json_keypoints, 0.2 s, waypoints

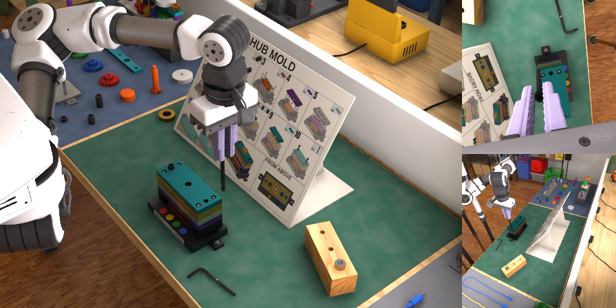R 599 -20 1115, 0 1 -100, -100 0 0, 12. Base. Camera 55 -748 1861, 47 61 -64, 79 -61 0
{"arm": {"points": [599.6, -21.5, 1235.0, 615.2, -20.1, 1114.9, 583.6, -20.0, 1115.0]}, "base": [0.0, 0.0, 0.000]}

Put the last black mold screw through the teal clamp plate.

{"arm": {"points": [582.9, 5.7, 1220.8, 591.5, 6.5, 1100.7, 571.5, 6.5, 1101.0]}, "base": [-0.1, 0.1, 0.000]}
